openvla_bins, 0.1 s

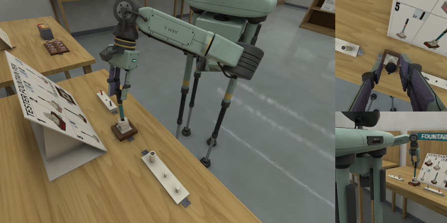R -165 -65 607, -23 87 43, -84 -40 36, 34. Camera 569, 6 -74 -67

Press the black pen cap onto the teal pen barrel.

133 116 127 128 128 128 156
